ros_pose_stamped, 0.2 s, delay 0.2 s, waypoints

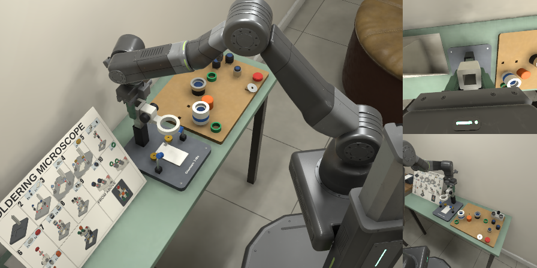R 322 574 161, 0 0 -100, 80 -60 0, 44. Base. Camera -688 505 1236, 63 -8 -77, -13 -99 -1
pose: {position: {x: 0.3221, y: 0.5735, z: 0.1609}, orientation: {x: 0.896, y: 0.445, z: -0.002, w: 0.001}}
gripper: {position: 0.0438}
base: {forward: 0.0000, left: 0.0000, turn_left: 0.000}

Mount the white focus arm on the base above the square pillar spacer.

pose: {position: {x: 0.3215, y: 0.5732, z: 0.1317}, orientation: {x: 0.896, y: 0.445, z: -0.004, w: 0.003}}
gripper: {position: 0.0339}
base: {forward: -0.0005, left: 0.0000, turn_left: 0.000}
